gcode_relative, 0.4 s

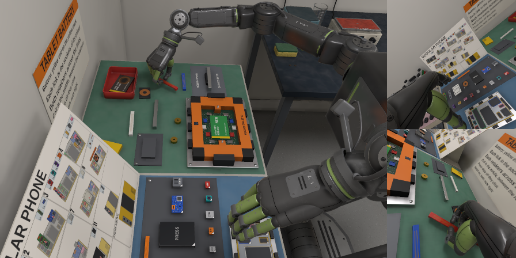R 611 -352 12, 2 2 -100, 61 79 3, 1, tips 18 34 106, 19 57 108, 6 44 64, -10 41 57, -21 39 53. L 410 295 247, 0 0 -100, -100 0 0, 96, tips 15 12 123, 21 -106 124, 4 -106 125, -13 -107 122, -28 -104 102. Base. Camera 575 534 710, -7 -68 -73, -100 3 7

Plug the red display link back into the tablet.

T1 G91 G1 X-24.5 Y37.6 Z49.7 A0.0 B0.6 C5.3 S0.0
